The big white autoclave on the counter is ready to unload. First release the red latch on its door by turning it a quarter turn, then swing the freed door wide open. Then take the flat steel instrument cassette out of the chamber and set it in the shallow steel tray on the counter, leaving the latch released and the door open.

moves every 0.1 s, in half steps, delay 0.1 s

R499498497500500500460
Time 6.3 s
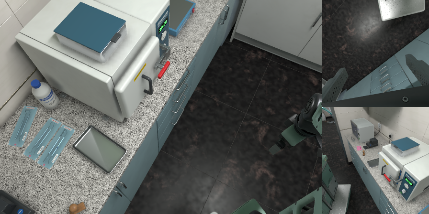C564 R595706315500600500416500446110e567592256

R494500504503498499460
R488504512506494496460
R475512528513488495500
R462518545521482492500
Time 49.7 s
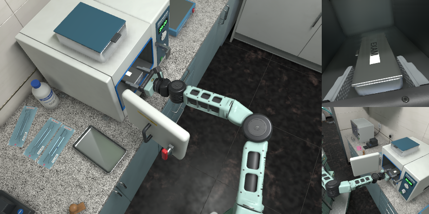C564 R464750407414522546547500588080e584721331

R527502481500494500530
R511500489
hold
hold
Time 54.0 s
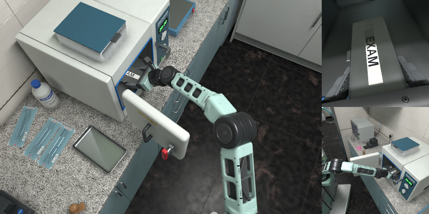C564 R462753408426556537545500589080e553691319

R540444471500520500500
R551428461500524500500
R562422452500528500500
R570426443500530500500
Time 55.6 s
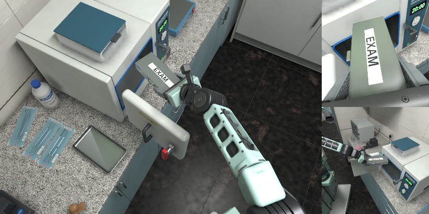C564 R497694367445556562575501566080e556652249

R429428448502476501500
R409454444502476501500
R400472443502478501500
R397488441502480501500
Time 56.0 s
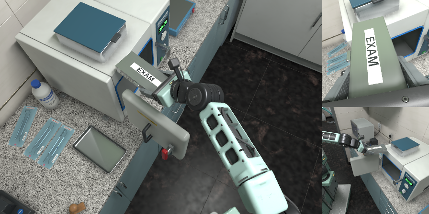C564 R481682356436556552563500577080e555652248

R398498439501482503500
R401516441501484503500
R406534445502488501500
R416556458502492501500
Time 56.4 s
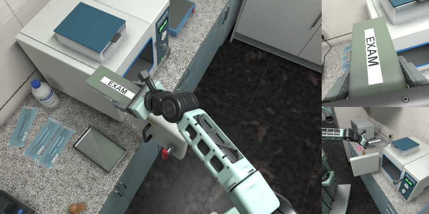C564 R461683344430555544553500585080e553653251

R430576470
R449594483498500499500
R459602489498502499500
R466604492e487512551
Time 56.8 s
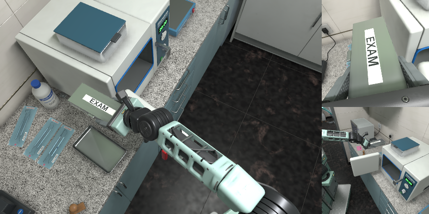C564 R447700339429556543552500585080e550654258

R468606493
R467606490
R463606484500498500500
R464606483
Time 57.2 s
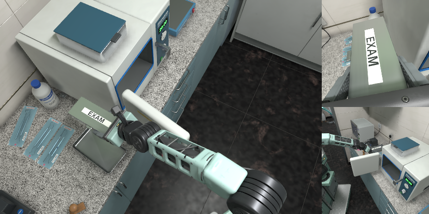C564 R440723338429556543552500585080e545657269

R468606484
R473606482e461532562
R477606482499502502500
R485608483500506500500
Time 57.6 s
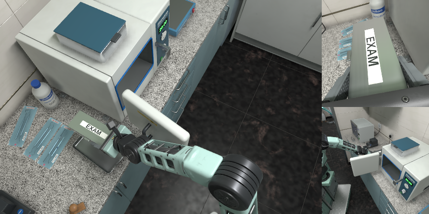C564 R434746335429556543552500585080e536664281

R488606482500508500500
R492594483502508501500
R495580485502506501500
R496556490500504500500
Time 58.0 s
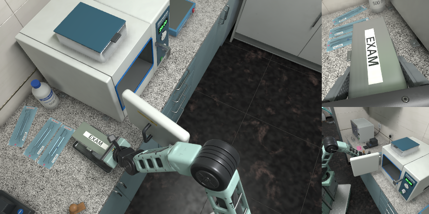C564 R431767332431556547556500583080e526672291

R497532492
R500514496499502502500
hold
hold
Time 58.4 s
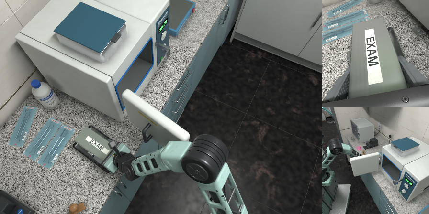C564 R431774331432556548558501581080e524675294

hold
hold
R498504499502502501500
R498512499504504502500
R501518498503504503500
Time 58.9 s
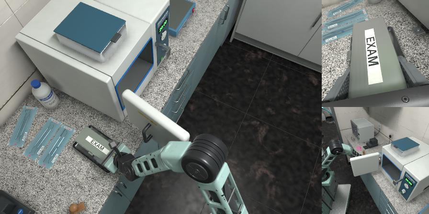C564 R430775331432555549559501581080e523676294

R502520496
R501518498e486512507
R499514497500500500510e488508502
R499508497e492506503
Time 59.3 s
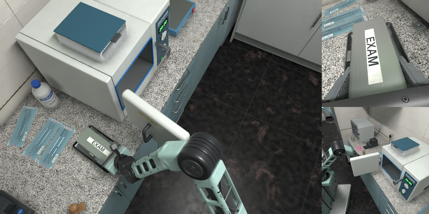C564 R430779331432554550560501580080e520679296

R501504498e498506504
Re499502502
hold
hold
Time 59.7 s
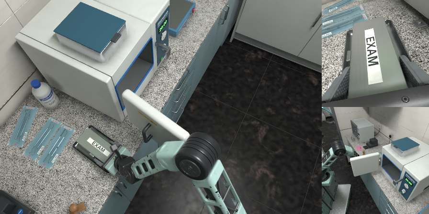C564 R430780331432554550560501580090e520680297

hold
hold
R501486498
R503472497500500500520
R504448495
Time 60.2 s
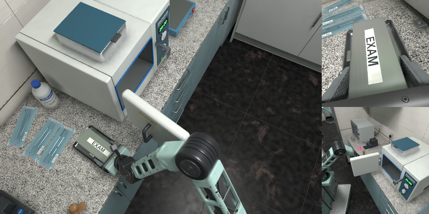C564 R430779331433554550560501580090e521678295

R506428492
R507416488500502500500
R511420485500504500500
R510440487
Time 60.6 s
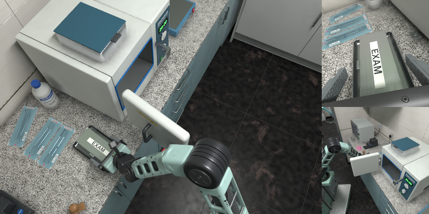C564 R432765329433554551561501580110e527668285

R507460490
hold
hold
R501498498
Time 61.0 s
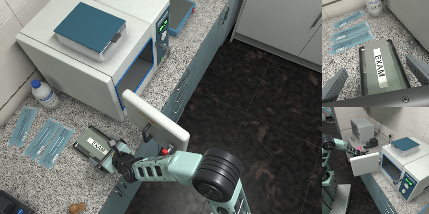C564 R433758328433554551561501579110e529665280

hold
hold
hold
hold
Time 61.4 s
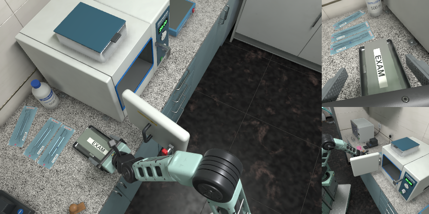C564 R433758328433554551561501579110e530665280

hold
hold
hold
hold
